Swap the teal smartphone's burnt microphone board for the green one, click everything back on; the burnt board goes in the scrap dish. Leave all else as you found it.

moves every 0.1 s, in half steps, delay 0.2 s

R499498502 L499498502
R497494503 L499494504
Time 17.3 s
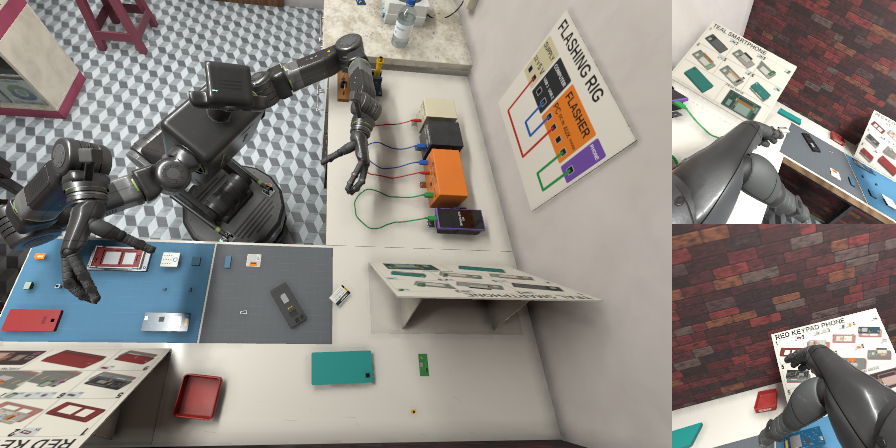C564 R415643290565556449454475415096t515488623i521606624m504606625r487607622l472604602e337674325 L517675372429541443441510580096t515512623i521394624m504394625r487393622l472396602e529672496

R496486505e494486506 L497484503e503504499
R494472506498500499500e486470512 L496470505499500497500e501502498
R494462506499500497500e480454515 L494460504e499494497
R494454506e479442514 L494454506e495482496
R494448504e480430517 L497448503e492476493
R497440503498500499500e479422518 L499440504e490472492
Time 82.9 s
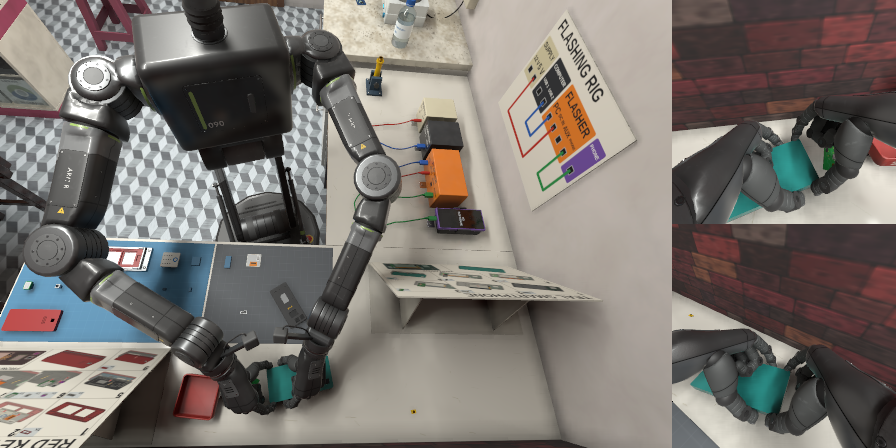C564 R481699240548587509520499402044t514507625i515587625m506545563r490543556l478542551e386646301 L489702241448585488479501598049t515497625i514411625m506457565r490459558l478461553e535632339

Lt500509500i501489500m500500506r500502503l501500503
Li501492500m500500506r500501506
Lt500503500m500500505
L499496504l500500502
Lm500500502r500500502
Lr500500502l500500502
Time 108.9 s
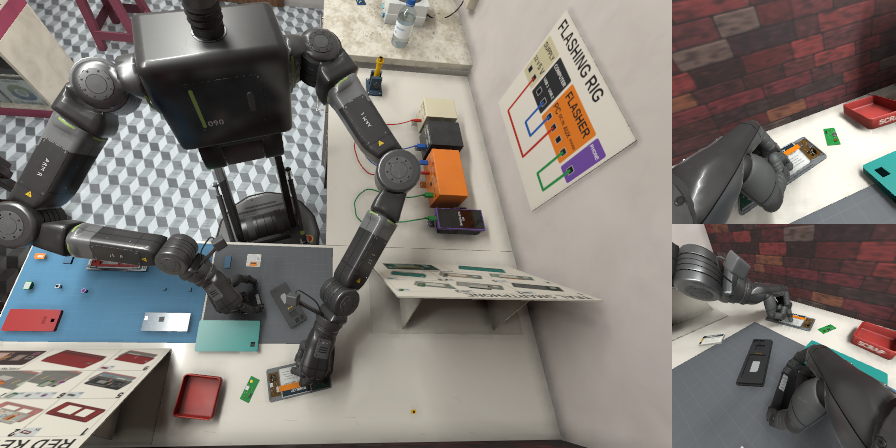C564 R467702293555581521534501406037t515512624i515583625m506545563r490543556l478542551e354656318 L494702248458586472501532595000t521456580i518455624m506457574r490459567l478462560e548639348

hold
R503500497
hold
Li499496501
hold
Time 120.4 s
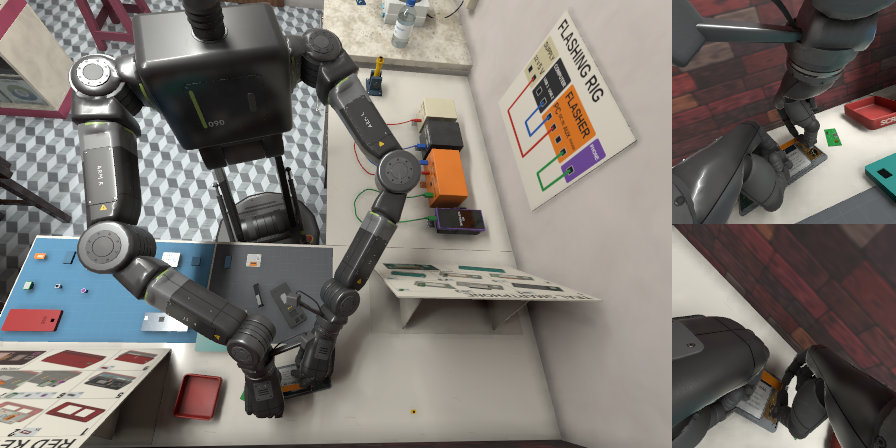C564 R485701237500600500521500402002t518534606i519556608m506545562r490543556l478542551e411642301 L494702247458586471501532595000t521456580i517452625m506457574r490459567l478462560e548639348

R448476543i501493496e419490484 Li500501500
R436480568t500504498e400492488
R428484581e399496493
R427490587t498503498i501494496e403502503 Li500502499
R426498589e407504508
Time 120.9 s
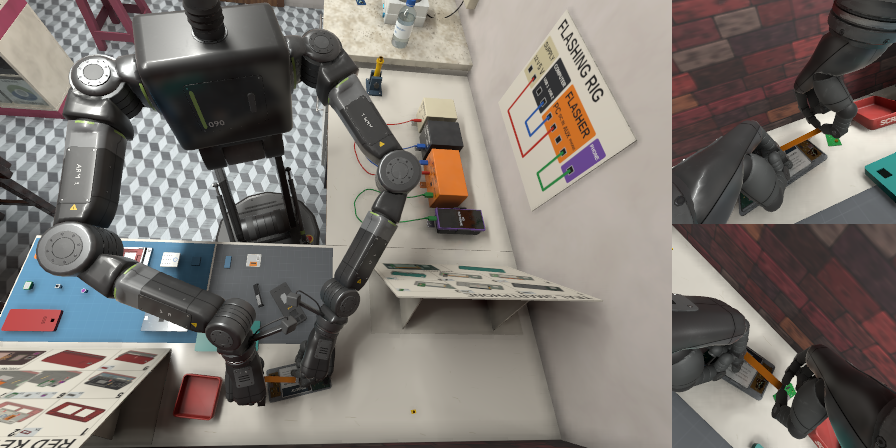C564 R474696245500600499520499402002t519534607i518557608m506545562r490544556l478542551e397640299 L494702247458586471501532595000t521456580i517452625m506457574r490459567l478462560e548639348

R426502589t500503498e412504513
R426506589e416504516
R429508587i501495497e423504518 Li500501500
R432510584e429506521
R438512575e437506521
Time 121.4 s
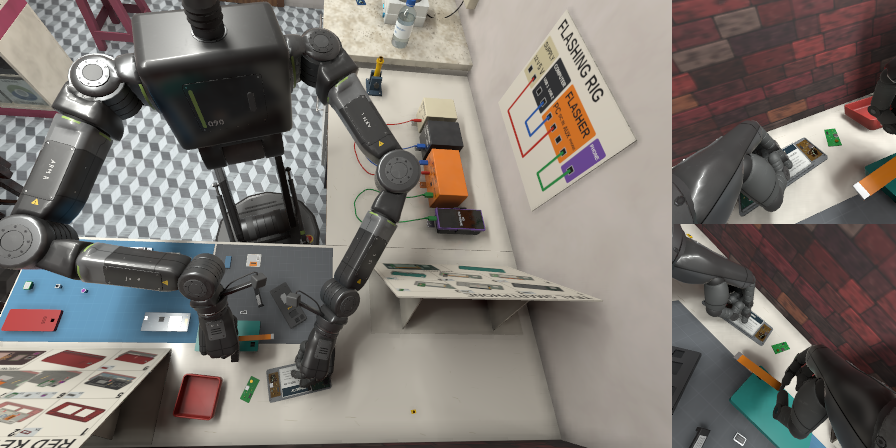C564 R458695267500600499521499402002t517534607i519556608m506545562r490544556l478542551e375641302 L494702247458586471500532595000t521456580i517452624m506457574r490459567l478462560e548639348

R443512570e443504521 Li500503499
R449512564
R455512555
R461518548
R468522539
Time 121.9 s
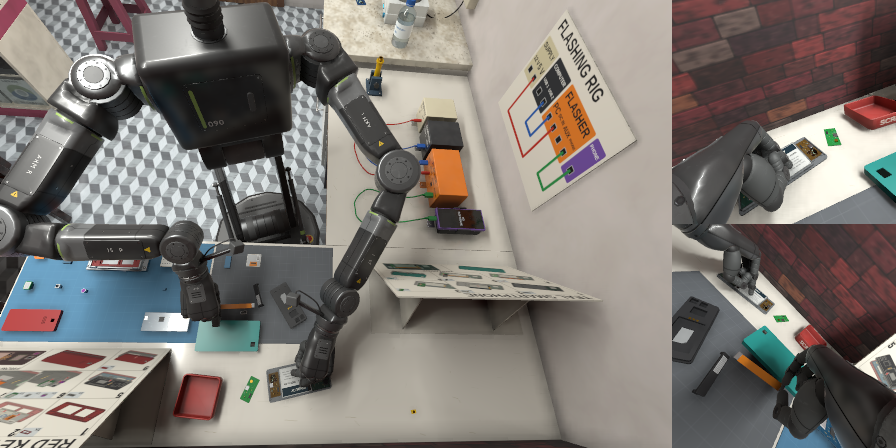C564 R444698284500600499521499402002t517534607i519556608m506545562r490544556l478542551e361642307 L494702247458586471501532595000t521456580i517452625m506457574r490459567l478462560e548639348

R479526526
R490530514
R499528504
R500522502
R500510500
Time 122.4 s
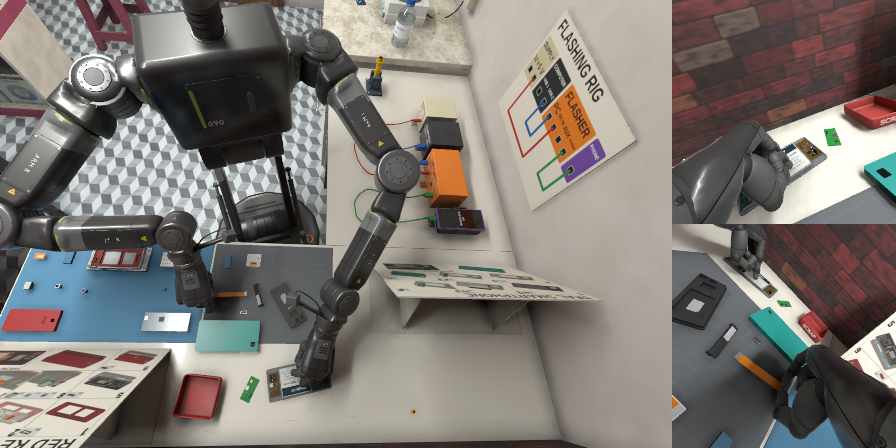C564 R439704292500600500521500402002t517534607i519556608m506545562r490544556l478542551e355644312 L494702247458586471501532595000t521456580i517452625m506457574r490459567l478462560e548639348

R502504500
hold
hold
hold
Rt500502499i500498499
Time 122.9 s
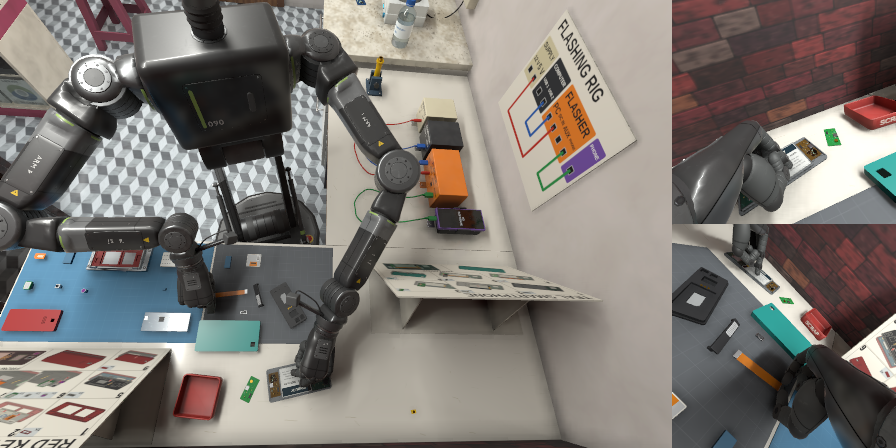C564 R439706292500600500520500402002t517534607i519556607m506545562r490544556l478542551e355646312 L494702247458586471501532595000t521456580i517452625m506457574r490459567l478462560e548639348

Rt500499500i500499500
Ri500501500
Rt500498500i500502500
Rt500497500i500503500
Rt500497500i499503500
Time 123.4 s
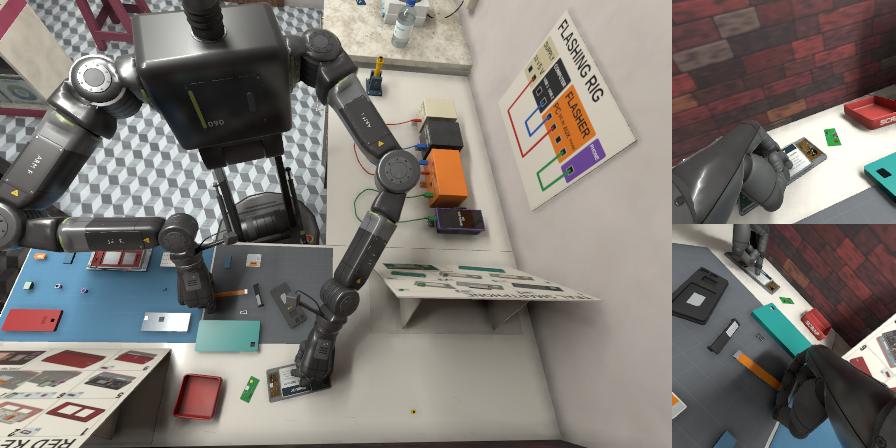C564 R439706292500600500521500402003t517533606i519556608m506545562r490544556l478542551e355646312 L494702247458586471501532595000t521456580i517452624m506457574r490459567l478462560e548639348

Ri499505500m500499504r500498503l501498503
Rm500498507r500499503l500499503
Rm500499508r500498506l501498506
Ri500502500m500499507l500499503
R500494500i500501500m500500505r500500504
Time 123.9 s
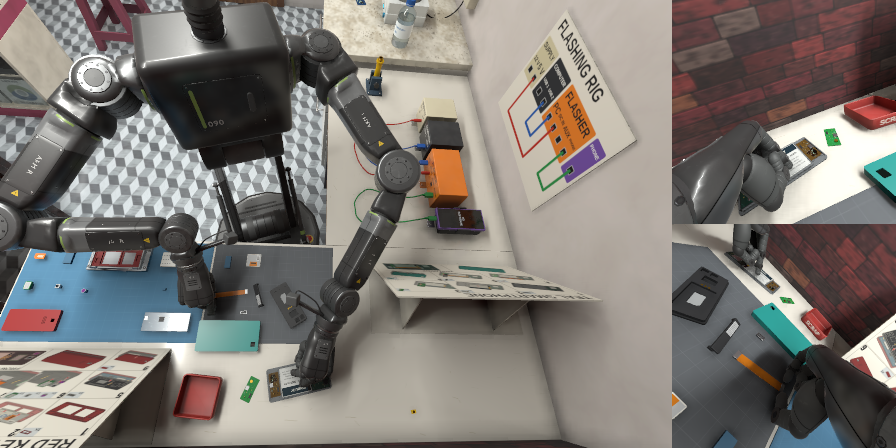C564 R439706292500600500521500402008t517530606i518562608m506544567r490542559l478541553e355646312 L494702247458586471501532595000t521456580i517452624m506457574r490459567l478462560e548639348

R500488500m500500502r500500502l500500502
R500482500m500500502r500500502
R502478500
R502480500r500500502l501500502
Rr500499501e501488496 Li500502499
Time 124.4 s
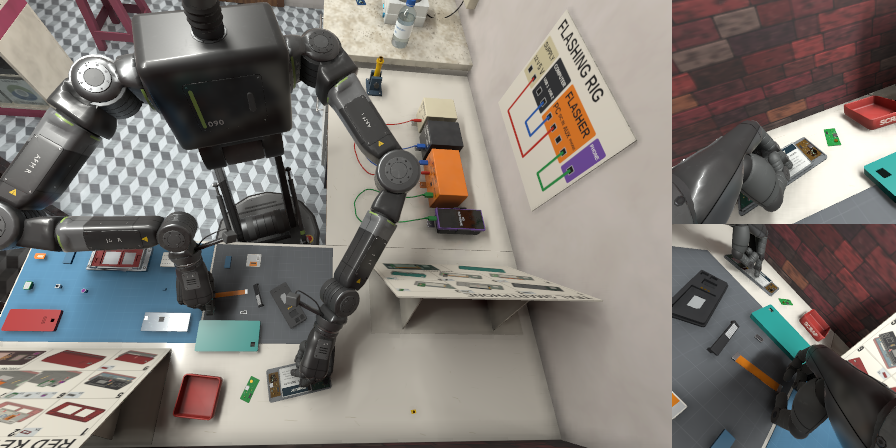C564 R439704292500600500521500402009t517530606i518564608m507543574r490541564l478540558e355645312 L494702247458586471501532595000t521456580i517452624m506457574r490459567l478462560e548639348

hold
Rr500499501 Li500501500
Li500502500
hold
Li500501500
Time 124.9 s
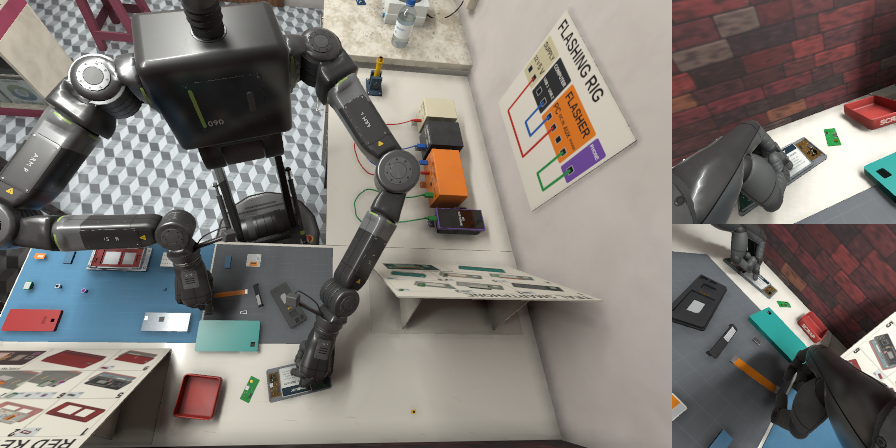C564 R439702292500600500521500402009t517530606i518564608m507543574r490540566l479540559e355643312 L494702247458586471501532595000t521456580i517453624m506457574r490459567l478462560e548639348

R502498499
hold
hold
Li499500500
hold
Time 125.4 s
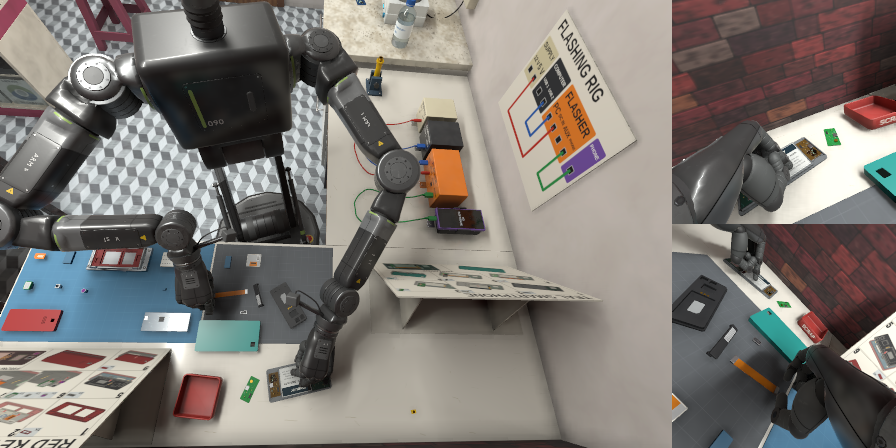C564 R439702292500600500521500402009t517530606i518564608m507543574r490540566l479540559e355643311 L494702247458586471501532595000t521456580i517453624m506457574r490459567l478462560e548639348

R502500500
hold
Li500501500
R503496497t500497500i499503500 L501518504
R511482488t500492500i499509500 L501504504
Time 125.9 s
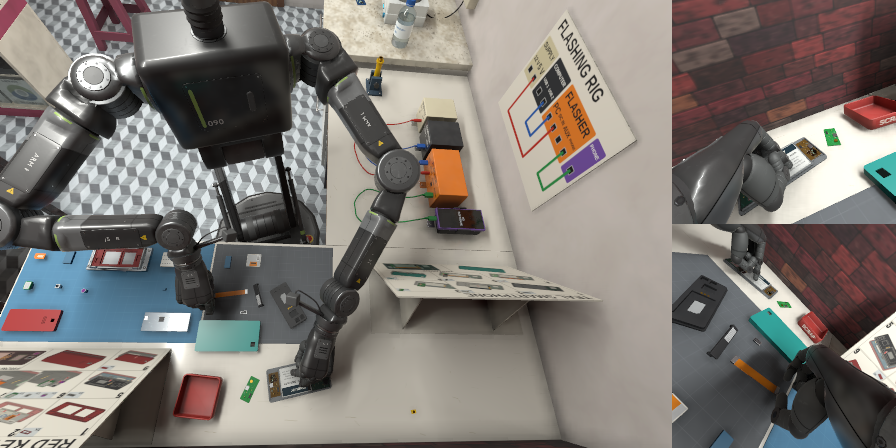C564 R439702292500600500521500402009t517530606i518564608m507543574r490540566l479540559e355644311 L494702247458586471501532595000t521456580i517452625m506457574r490459567l478462560e548639348

R525466473t498487501i498514500 L502488507
R547464452t498488503i498513503 L504470516
R566470434t498491503 L508454525e531464516
R578476425i499504502 L515458547i500499500e546472532
R582480419 L521470563e554486548
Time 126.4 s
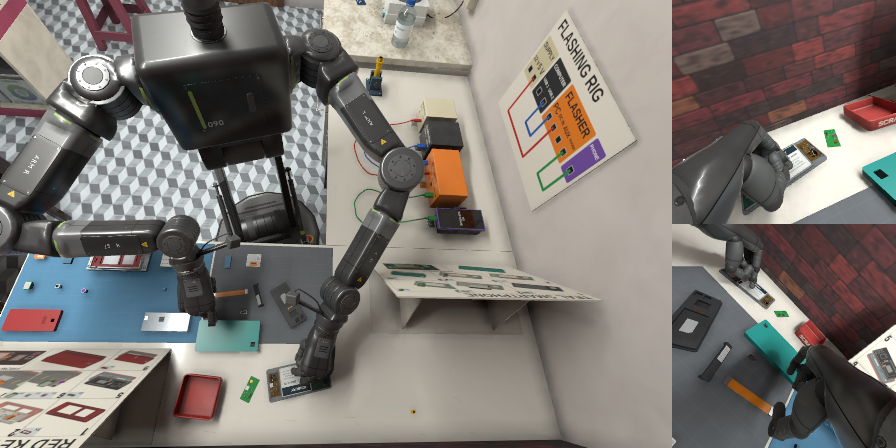C564 R445697285500600500521500402029t516517608i516578609m507543574r490540566l479540559e358642309 L495699249459587472501530595000t521456580i517453624m506457574r490459567l478462560e549637348

R580484419 L522482567e552502554
R580488417 L520486559i500501500e542502547
R580494417 L514492545i500502499e530500536
R578498416 L508492533i500501500e520498526
R578506420 L503494519i500499500e511498513
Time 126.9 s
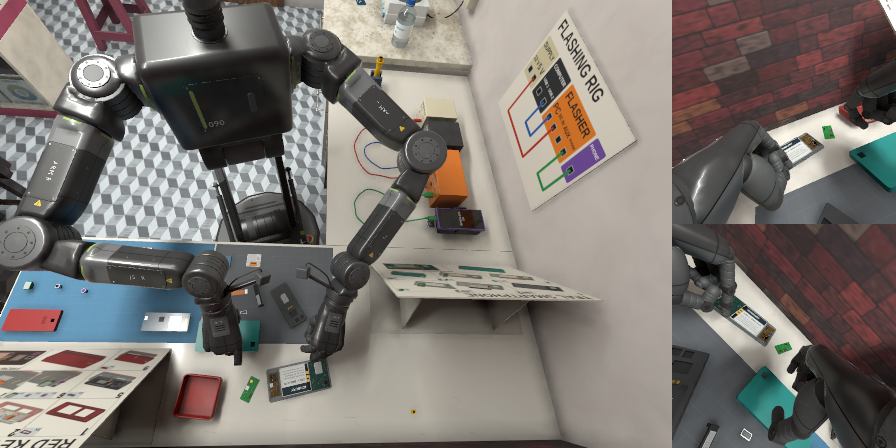C564 R463694264500600501521501402033t515513609i515580610m507543574r490540566l479540559e377641301 L500694261459587472500531595000t521456580i517452624m506457574r490459567l478462560e561634358

R573512423 L501496511i500499500e505498505
R564516433 Le500498500
R551518443 Li500498501
R534526463 Li500498501
R517532480
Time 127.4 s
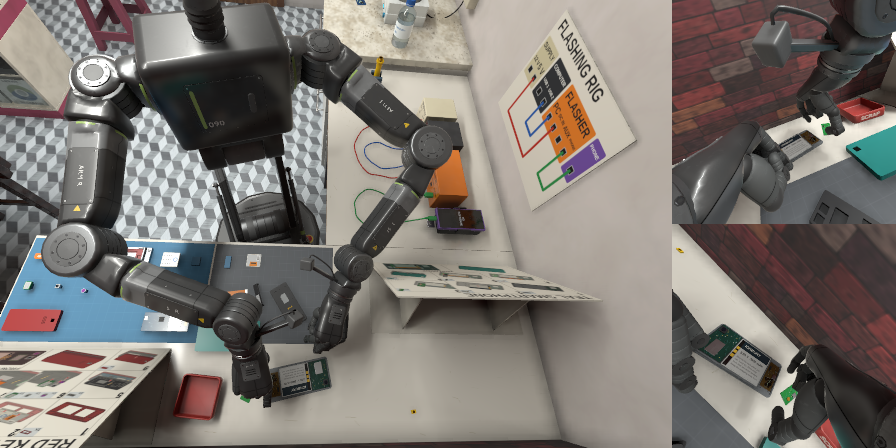C564 R481697244499600501521501402033t515513609i515580610m507543574r490540566l479540559e402640299 L502693265459587472501530595000t521456580i518454624m506457574r490459567l478462560e564634362

R503524495
hold
R498500501
hold
hold
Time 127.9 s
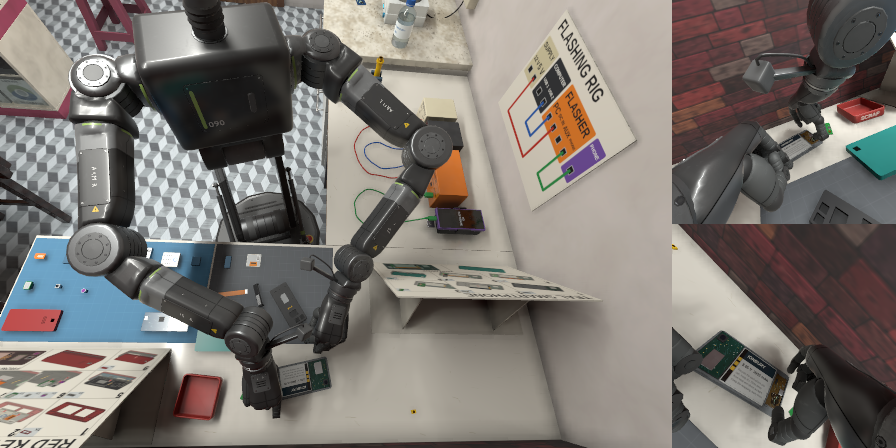C564 R483701241500600500521500402033t515513609i515580610m507543574r490540566l479540559e407642300 L501693265459587473501530595000t521456580i518452624m506457574r490459567l478462560e564634362

R498508501
R498518501
R498522501
R498520501
R500514502 L498498501
R500510502
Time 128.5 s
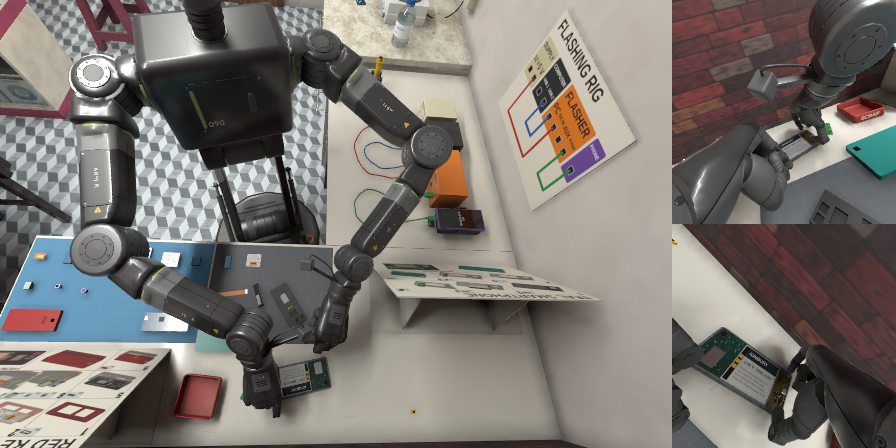C564 R483704241500600500521500402033t515513609i515580610m507543574r490540566l479540559e407644301 L501693265459587473501530595000t521456580i518452624m506457574r490459567l478462560e564634362

R500506502
hold
hold
Rt501505497i501495497
hold
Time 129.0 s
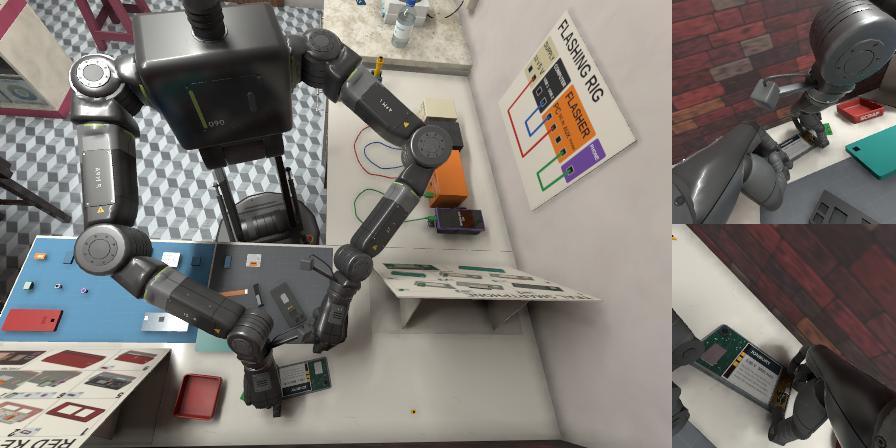C564 R483706241500600500521500402033t515514609i515580610m507543574r490540566l479540559e408645301 L501693265459587472501530595000t521456580i518452624m506457574r490459567l478462560e564634362

Ri501495498
Ri500499500
Rt501504499i501496499m500500499r500500499l500500499
Rt501505499i501495499m500500497r500500497l500500497
hold
R498496501m500500497r500500497
R498492501t500505499m500500497r500500497l501501498
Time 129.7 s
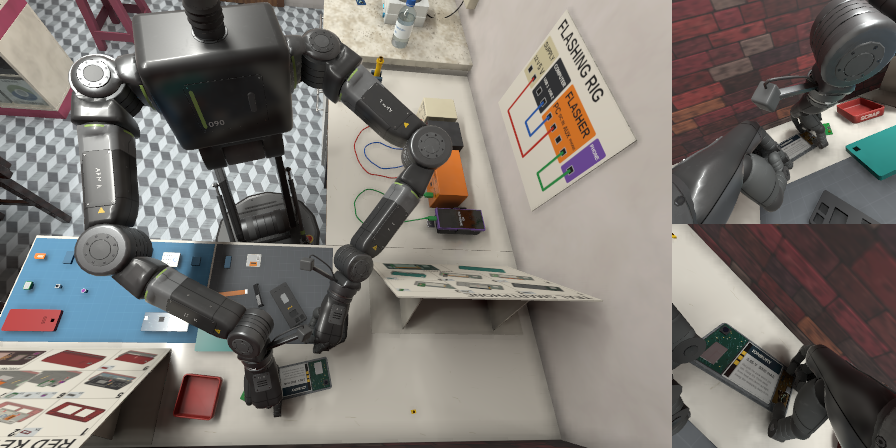C564 R483706241500600500521500402029t516517607i516578608m507543573r490540565l478540558e408645301 L501693265459587472501530595000t521456580i518452624m506457574r490459567l478462560e564634362

R498488501
R500482502m500500497r500500497l501501498
R500478502e497484495
R500478502m500500497r500501497l500500498
hold
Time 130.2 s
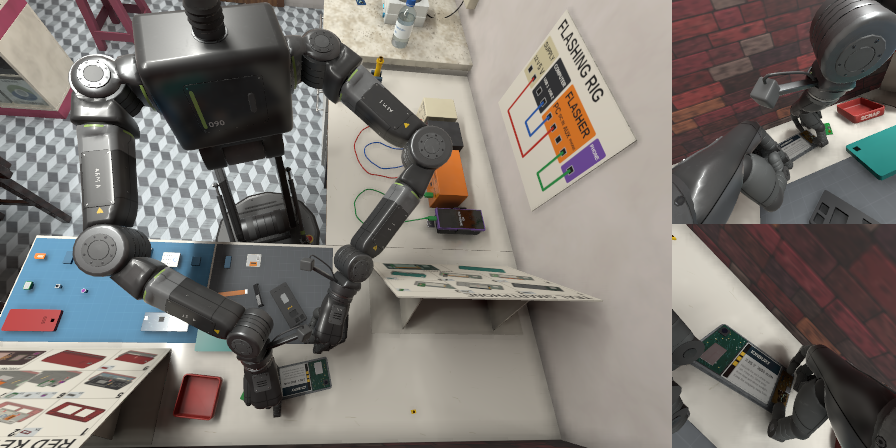C564 R483705241500600500521500402029t516517607i516578608m507543569r490540561l479541555e407644301 L501693265459587473501530595000t521456580i518452624m506457574r490459567l478462560e564634362

hold
Rm500501498r500501499l500501499
hold
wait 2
R495498503
R495496503
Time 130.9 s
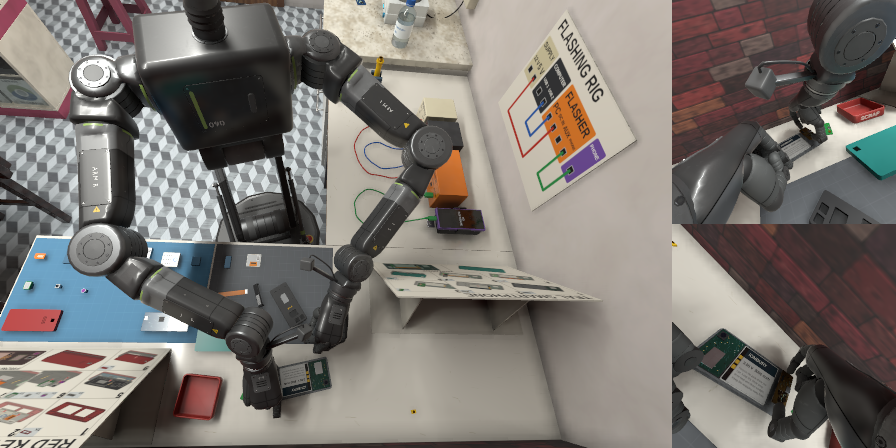C564 R483703241500600500521500402029t516517607i516578608m507544564r490542558l478542552e407642300 L501693265459587473501530595000t521456580i518452624m506457574r490459567l478462560e564634362

hold
hold
hold
R496468501
R492442500500502500500
R476432496500512500500
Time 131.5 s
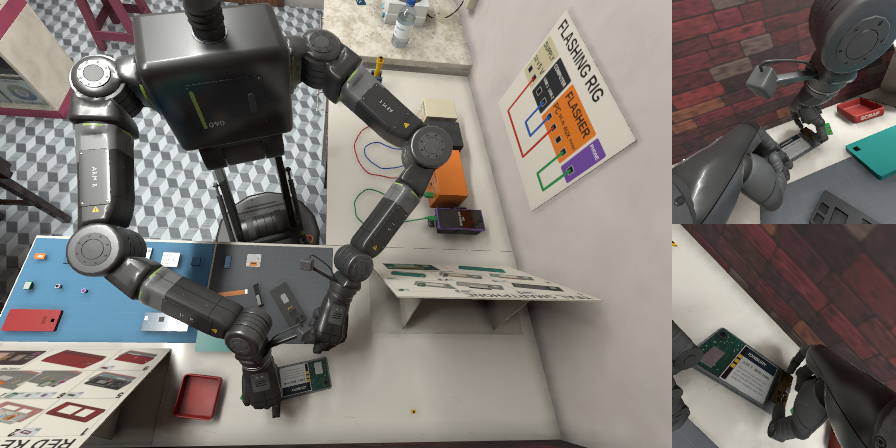C564 R483702241500600500521500402029t516517607i516578608m507544564r490542558l478542552e406642300 L501693265459587473501530595000t521456580i518452624m506457574r490459567l478462560e564634362

R458450496500524500500
R438470491500534500500
R429482488500540500500
R423490487500542500500e466492496
R423490487500542500500
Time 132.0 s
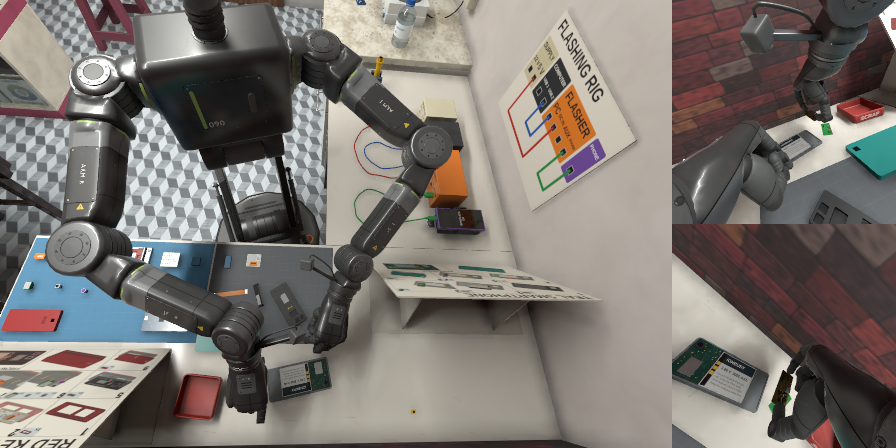C564 R476691240500600500508500400029t516517607i516578608m507544564r490542558l478542552e401638298 L501693265459587473501530595000t521456580i518452624m506457574r490459567l478462560e564634362

R425490487500542500500
R425490487502542500500
R425492487502542500500
R425492487500542502500
R431496489500542502500
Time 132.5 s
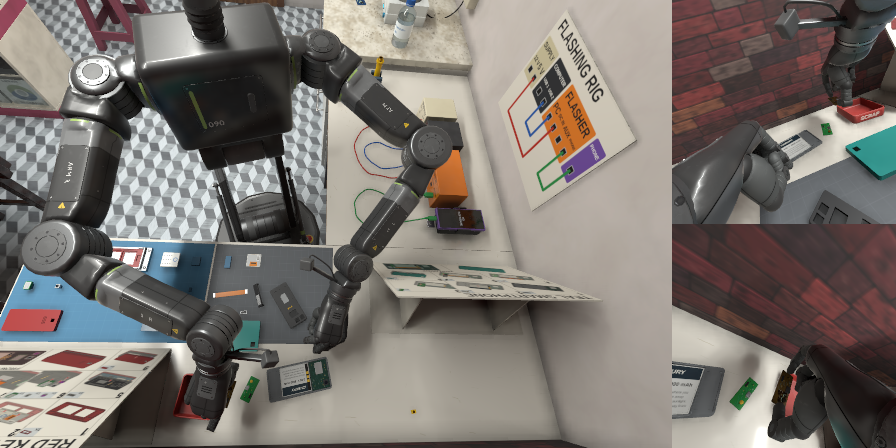C564 R458689237501600500473500404029t516517607i516578608m507544564r490542558l478542552e393637298 L501693265459587473501530595000t521456580i518452624m506457574r490459567l478462560e564634362

R440502491500538500500e490498500
R458518494500524500500
R476530498
R490526500
R496510501
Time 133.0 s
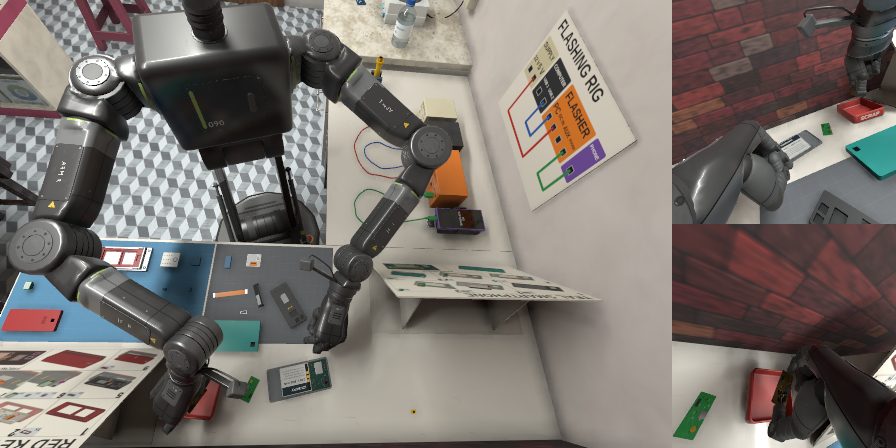C564 R443690235501600500445500417029t516517607i516578608m507544564r490542558l478542552e388637298 L501693265459587473501530595000t521456580i518452624m506457574r490459567l478462560e564634362

R500500502
hold
hold
hold
R498510501
R497522503
